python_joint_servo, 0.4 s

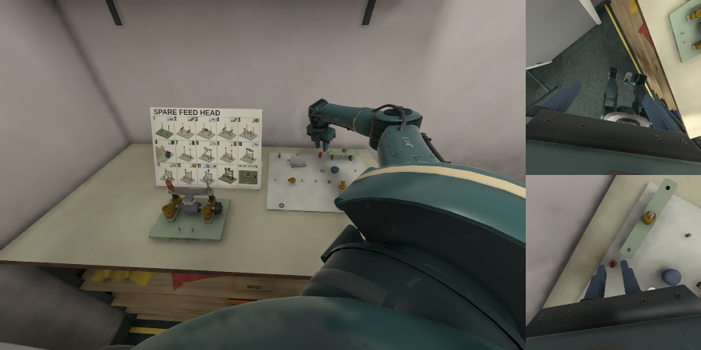R joints 85 71 -97 50 -107 72 76, 431 -728 911, -1 -41 -91, -100 3 0, 27. L joints 136 50 -98 122 129 -98 72, 305 177 1165, 0 0 -100, 0 -100 0, 110. Torso joints 393. Base. Head -42 40. Camera 92 -57 1331, 57 -51 -64, -67 -74 0
right.servo_j([1.475, 1.248, -1.698, 0.881, -1.870, 1.261, 1.327])
right.gripper.move(0.027)
left.servo_j([2.374, 0.877, -1.718, 2.131, 2.255, -1.702, 1.265])
left.gripper.move(0.110)
torso.move(0.393)
base.move(0.000, 0.000, 0.000)
head.move(-0.735, 0.697)

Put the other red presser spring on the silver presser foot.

right.servo_j([1.431, 1.210, -1.697, 0.807, -1.843, 1.218, 1.311])
head.move(-0.732, 0.698)
